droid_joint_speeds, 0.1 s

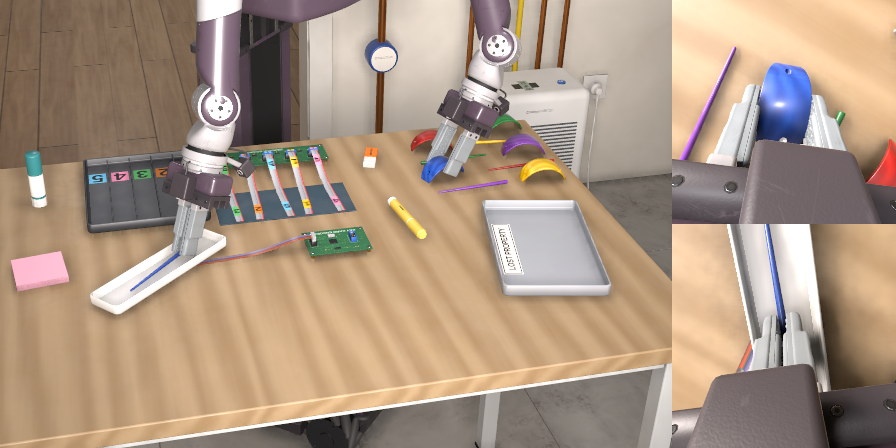R joints 73 55 31 77 61 -10 -39, 169 -662 25, -5 -39 -92, -99 11 0, 6. L joints -37 75 13 57 50 40 -122, 404 -210 25, -23 -44 -86, -88 47 -1, 39. Torso joints 792. Camera 1037 -1776 879, -41 76 -50, 88 48 1

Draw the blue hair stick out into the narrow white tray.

[-0.01, 0.04, -0.07, 0.03, 0.05, 0.00, -0.05, 0.94, 0.00, 0.00, 0.00, 0.00, 0.00, 0.00, 0.01, 0.69, 0.000]
